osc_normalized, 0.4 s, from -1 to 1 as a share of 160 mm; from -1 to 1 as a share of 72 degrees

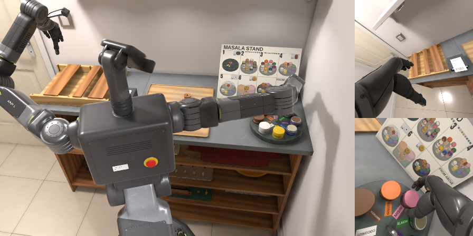R 318 -741 70, -5 1 -100, 99 -11 -5, 64, tips 15 7 124, 24 86 125, 6 86 125, -10 41 60, -22 40 54. L 493 241 466, 0 0 -100, -100 2 0, 96, tips 15 12 123, 21 -106 124, 4 -106 125, -13 -107 122, -28 -104 102. Base. Camera -759 -55 1053, 74 -12 -66, -20 -98 -5

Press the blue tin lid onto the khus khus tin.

[0.056, 0.396, 0.108, -0.001, -0.001, 0.039, -0.31, 0.000, 0.000, 0.000, 0.000, 0.000, 0.000, 0.000, 0.000, 0.000, 0.000, 0.006, 0.010, -0.005, 0.005, 0.001, 0.000, 0.000, 0.000, 0.000, 0.000, 0.000, -1.00, 0.000, 0.000, 0.000, 0.000, 0.000, 0.000, 0.000, 0.000, 0.000, 0.000, 0.000, 0.000, 0.000, 0.000, 0.000, 0.000, 0.000, 0.000]
